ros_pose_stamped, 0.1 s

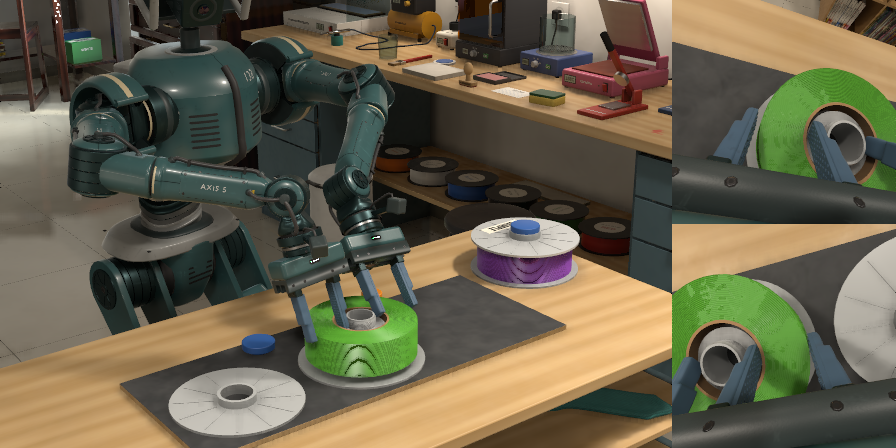R 617 -261 942, 34 0 -94, -21 -98 -7, 49. L 645 -133 944, 65 -21 -73, -23 -97 7, 54. Base. Camera 1687 -1369 1679, -64 68 -35, 73 68 -3
right_pose: {position: {x: 0.6168, y: -0.2608, z: 0.9416}, orientation: {x: -0.979, y: 0.109, z: -0.172, w: 0.017}}
right_gripper: {position: 0.0486}
left_pose: {position: {x: 0.6447, y: -0.1333, z: 0.9443}, orientation: {x: 0.926, y: -0.093, z: 0.359, w: 0.075}}
left_gripper: {position: 0.0536}
base: {forward: 0.0000, left: 0.0000, turn_left: 0.000}

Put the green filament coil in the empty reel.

right_pose: {position: {x: 0.6172, y: -0.2617, z: 0.9436}, orientation: {x: -0.977, y: 0.117, z: -0.174, w: 0.021}}
right_gripper: {position: 0.0636}
left_pose: {position: {x: 0.6436, y: -0.1334, z: 0.9460}, orientation: {x: 0.925, y: -0.093, z: 0.360, w: 0.076}}
left_gripper: {position: 0.0633}
base: {forward: -0.0002, left: -0.0001, turn_left: 0.000}
